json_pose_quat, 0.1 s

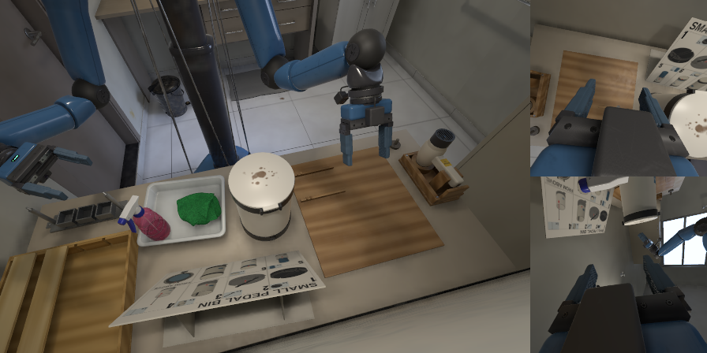R 548 -203 1135, 27 94 -23, -96 28 0, 85. L 563 471 1113, 57 7 -82, 11 -99 -1, 80. Base. Camera 891 221 1560, -56 2 -83, 10 99 -5
{"right": {"position": [0.548, -0.203, 1.135], "rotation": [0.497, -0.472, 0.625, 0.373], "gripper": 0.085}, "left": {"position": [0.563, 0.471, 1.113], "rotation": [0.019, -0.952, -0.051, -0.300], "gripper": 0.080}, "base": [0.000, 0.000, 0.000]}

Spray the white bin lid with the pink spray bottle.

{"right": {"position": [0.547, -0.200, 1.136], "rotation": [0.496, -0.473, 0.626, 0.372]}, "left": {"position": [0.562, 0.474, 1.112], "rotation": [0.018, -0.952, -0.052, -0.300]}}
